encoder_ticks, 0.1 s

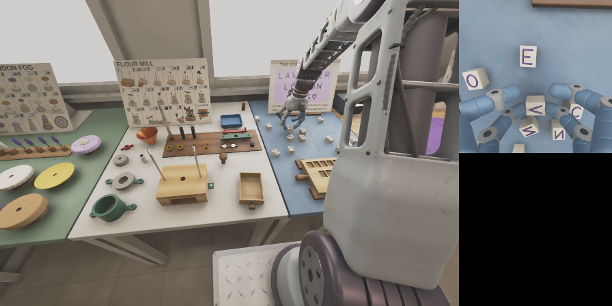R joints 16 39 92 0 49 74, 897 -169 38, 0 0 -100, 0 -100 0, 33, tips 18 -25 131, 18 24 131, -18 20 147, -18 -20 148. Torso joints 298. Base. Camera 322 182 489, 67 -7 -73, -10 -99 0
2233,2487,3099,2051,2604,2887,33,18,-25,131,18,24,131,-18,20,147,-18,-20,148,298,0,0,2048

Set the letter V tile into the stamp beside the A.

2245,2448,3118,2051,2624,2803,33,18,-25,131,18,24,131,-18,14,146,-18,-14,146,298,0,0,2048
